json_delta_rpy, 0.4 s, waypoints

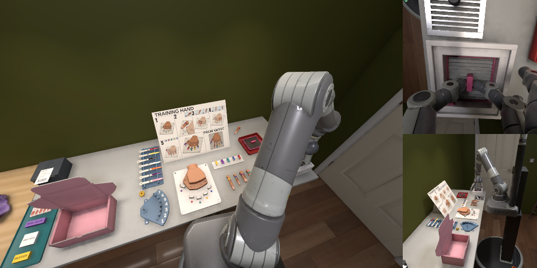R 378 -446 919, 0 0 -100, 99 12 0, 12, tips 0 -19 175, 30 95 176, 0 16 178, -30 95 176. Base. Head -11 46. Camera 19 141 1602, 68 -13 -72, -19 -98 0

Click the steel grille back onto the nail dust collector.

{"arm": {"position": {"x": -8.2, "y": 22.4, "z": 35.9}, "rotation": {"roll": -0.1, "pitch": -0.1, "yaw": 0.0}, "grip": 0.25, "thumb": {"thumb_x": 0.0, "thumb_y": -12.5, "thumb_z": 0.0}, "index": {"index_x": 0.0, "index_y": 23.8, "index_z": -14.2}, "middle": {"middle_x": 0.0, "middle_y": 12.9, "middle_z": 0.0}, "ring": {"ring_x": 0.0, "ring_y": 23.8, "ring_z": -14.2}}, "base": {"forward": 0.2, "left": 0.0, "turn_left": 0.0}}
